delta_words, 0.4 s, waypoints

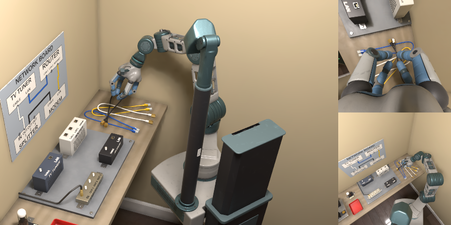R -140 1162 1633, -43 88 -19, -28 7 96, 23, tips 0 -21 158, 21 0 158, 0 21 158, -21 0 158. Base. Camera 1312, 4 61 79, 100 -7 0

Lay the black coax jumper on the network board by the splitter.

R left 59 down 84 near 25 tipnear 9 ccw 12 tipright 11 close 1t500500500i500500500m500500500r500500500
